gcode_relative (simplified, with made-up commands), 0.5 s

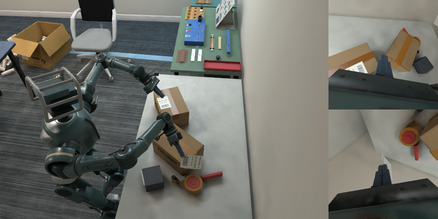R 610 -121 309, 42 -62 -66, 10 75 -65, 0. L 512 295 336, 64 -30 -71, -42 -91 0, 0. Base. Camera 549 -895 1496, -2 68 -73, 100 -2 -4

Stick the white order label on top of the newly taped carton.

T1 G91 G1 X-21.2 Y38.7 Z-5.1 A31.1 B16.8 C-33.2 S0.0
T2 G91 G1 X7.8 Y-78.1 Z-24.3 A0.6 B0.7 C14.5 S0.0
